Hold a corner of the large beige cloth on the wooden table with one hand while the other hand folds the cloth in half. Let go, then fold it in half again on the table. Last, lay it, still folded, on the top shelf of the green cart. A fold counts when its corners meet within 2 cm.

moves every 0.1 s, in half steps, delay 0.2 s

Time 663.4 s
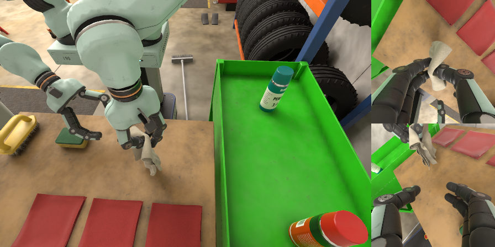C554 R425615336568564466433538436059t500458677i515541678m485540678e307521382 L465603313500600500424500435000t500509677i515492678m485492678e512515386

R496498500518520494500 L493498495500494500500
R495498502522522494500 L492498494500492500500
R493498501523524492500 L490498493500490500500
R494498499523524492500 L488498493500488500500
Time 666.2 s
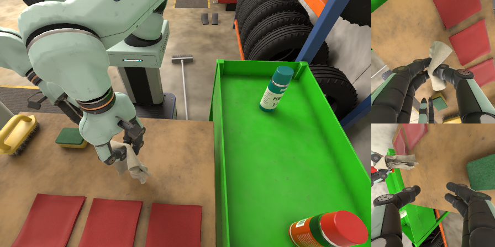C554 R419614336559574468435567535059t500458677i515541678m485540678e308514385 L454601305500600500451500413000t500509677i515492678m485492678e501515379

hold
hold
hold
hold
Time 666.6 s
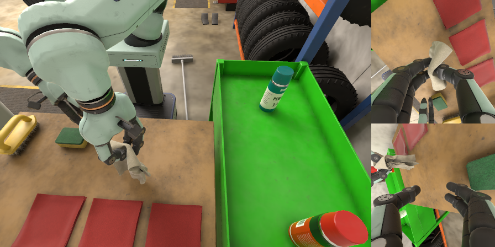C554 R419614336559574468435567535059t500458677i515541678m485540678e308514385 L454601305500600500451500413000t500509677i515492678m485492678e501515379

hold
hold
hold
hold
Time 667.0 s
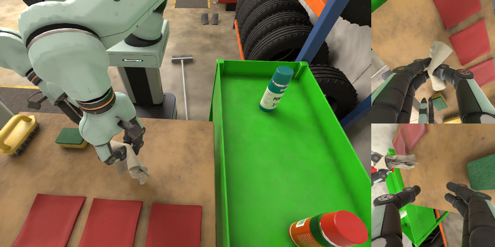C554 R419614336559574468435567535059t500458677i515541678m485540678e308514385 L454601305500600500451500413000t500509677i515492678m485492678e501515379

hold
hold
hold
hold
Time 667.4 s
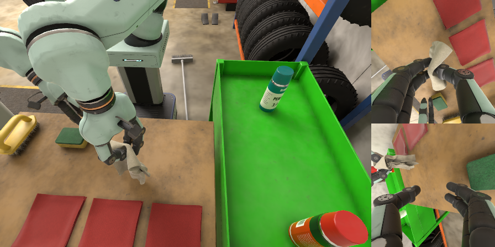C554 R419614336559574468435567535059t500458677i515541678m485540678e308514385 L454602305500600500451500413000t500509677i515492678m485492678e501515379

hold
hold
hold
hold
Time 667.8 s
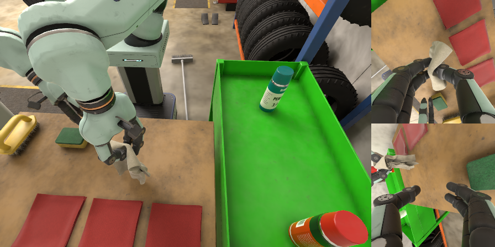C554 R419614336559574468435567535059t500458677i515541678m485540678e308514385 L454602305500600500451500413000t500509677i515492678m485492678e501515379

hold
hold
hold
hold
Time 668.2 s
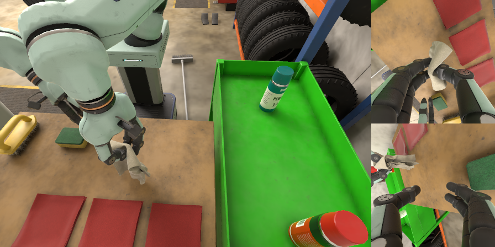C554 R419614336559574468435567535059t500458677i515541678m485540678e308514385 L454602305500600500451500413000t500509677i515492678m485492678e501515379

hold
hold
hold
hold
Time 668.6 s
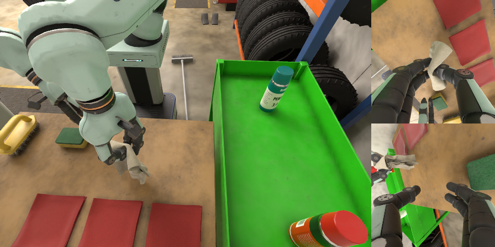C554 R419614336559574468435567535059t500458677i515541678m485540678e308514385 L454602305500600500451500413000t500509677i515492678m485492678e501515379

L500500500
L499504497497500503500
L497508497491500505500
L494514493483500508500
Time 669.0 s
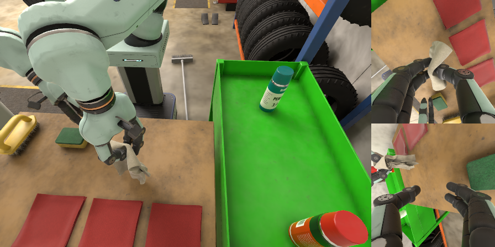C554 R419614336559574468435567535059t500458677i515541678m485540678e308514385 L454602305499600500451499413000t500509677i515492678m485492678e501515379

L492520492479500513500e540506519
R499498497499498502500 L494524493477500514500e546508524
R500498496498494504500 L495524496477500514500e545506526
R498498495498490504500 L498520504480500511500
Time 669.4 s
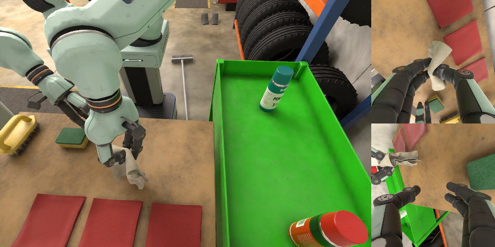C554 R419614336559574468435567535059t500458677i515541678m485540678e308514385 L453605303493599488451486414000t500509677i515492678m485492678e506515381

R496496489498486506500e511486505 L506518511485500509500
R496494485496484505500 L509518515488500508500
R494492484495480507500 L511520520488500508500
R492492483496476509500 L511522524488500508500
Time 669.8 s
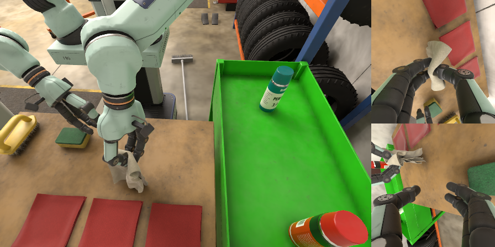C554 R418613335559576471430565528059t500458677i515541678m485540678e311510386 L453610304486596475453472417000t500509677i515492678m485492678e514516387

R493492482496474509500 L517524527489500506500
R495492481494474508500 L519524528489500506500
R495492481494476508500 L518524529490500509500
R494492484495478507500 L517524531490500509500
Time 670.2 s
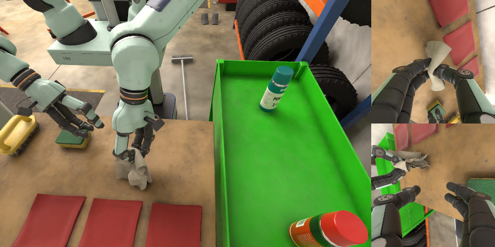C554 R417612331558579479422561514059t500458677i515541678m485540678e305520384 L456614308482593467454462420000t500509677i515492678m485492678e520515393

R495494487498484506500 L517524531489500506500
R495496491498490504500 L517524531491500505500e527502529
L515524530491500505500e527508524
L517524527491500505500
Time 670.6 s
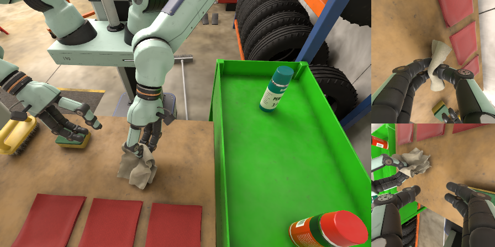C554 R416610328557581484419558501059t500458677i515541678m485540678e302528381 L459619314478589460456455422000t500509677i515492678m485492678e526514400

L515524526493500506500
L515524526494500504500
L513522525494500504500
L512520523494500504500
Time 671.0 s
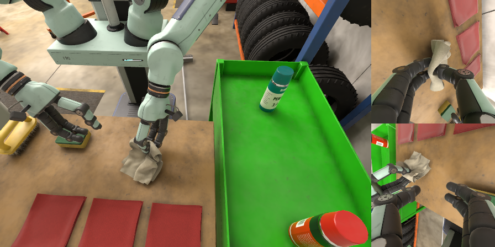C554 R416610328557581485418557499059t500458677i515541678m485540678e302529381 L462624320475586455458449425000t500509677i515492678m485492678e531516405

L511518520
L510516517497500503500
L508512517
L509512515497500501500
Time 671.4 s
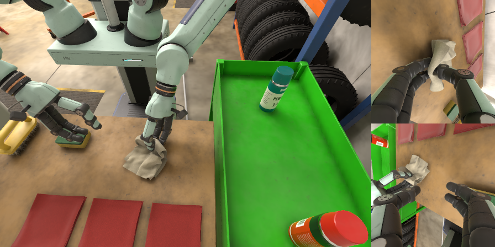C554 R416610328557581485418557499059t500458677i515541678m485540678e302529381 L465628325473583452459445428000t500509677i515492678m485492678e536520409

L506508511497500501500
L504506506
L503502503
hold
